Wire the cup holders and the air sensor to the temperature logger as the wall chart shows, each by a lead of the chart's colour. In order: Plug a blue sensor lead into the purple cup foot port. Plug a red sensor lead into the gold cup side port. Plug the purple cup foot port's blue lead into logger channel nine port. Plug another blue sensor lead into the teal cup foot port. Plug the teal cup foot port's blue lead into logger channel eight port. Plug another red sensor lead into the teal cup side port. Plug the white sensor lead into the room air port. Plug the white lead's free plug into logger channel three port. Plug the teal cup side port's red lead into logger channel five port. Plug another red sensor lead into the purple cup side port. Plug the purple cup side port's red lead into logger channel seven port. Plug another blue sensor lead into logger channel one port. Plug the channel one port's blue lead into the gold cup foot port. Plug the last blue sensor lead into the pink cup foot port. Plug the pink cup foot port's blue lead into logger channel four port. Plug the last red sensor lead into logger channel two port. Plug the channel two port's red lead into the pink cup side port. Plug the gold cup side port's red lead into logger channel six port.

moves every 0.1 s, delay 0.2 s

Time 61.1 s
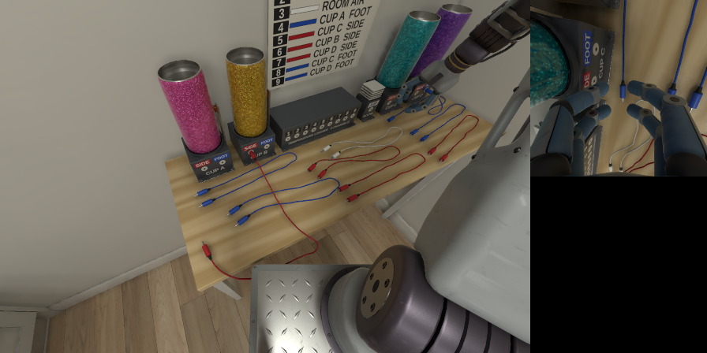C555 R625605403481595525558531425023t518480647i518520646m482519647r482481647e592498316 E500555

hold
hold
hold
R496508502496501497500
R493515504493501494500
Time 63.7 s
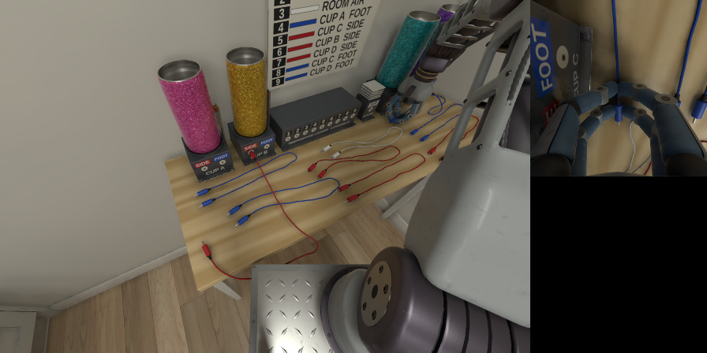C555 R624620404500600500560500420000t518493644i518506643m482510645r482488645e589510329 E500555

R498480494i500480489
R495469487
R492468482500496500500
R491475484500485500500
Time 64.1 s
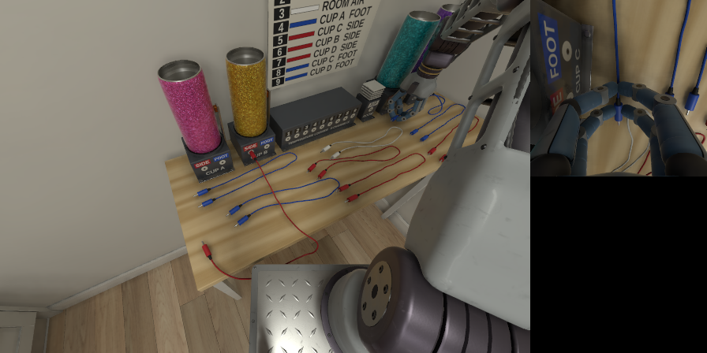C555 R623613401500600500560500420000t518493644i518506643m482510645r482488645e587505325 E500555

R490485489500474500500
R486490491499462500500
R483489490499453500500
R480491489499448500500
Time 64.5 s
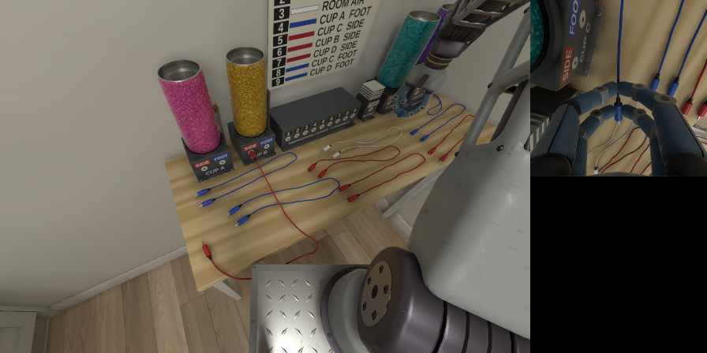C555 R619605395500600500583500444000t519493644i518506643m482510645r482488645e583497320 E500555

R479492488500447500500
R478494488500446500500
R479495487500446500500
R479497487499446500500
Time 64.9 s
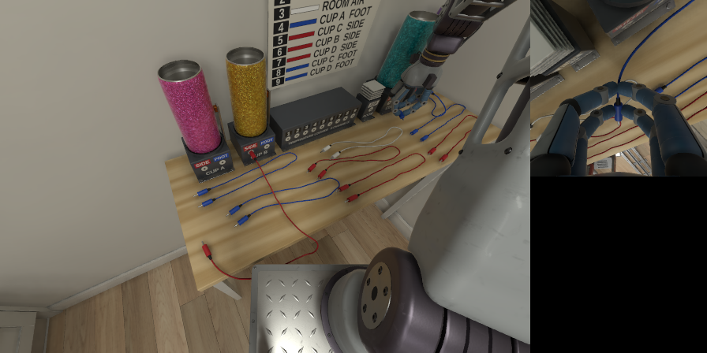C555 R611602391500600500599500514000t519493644i518506643m482510645r482488645e578491315 E500555

R479498487499446500500
R480499486499446500500
R481500486500446501500
R482501486500446501500
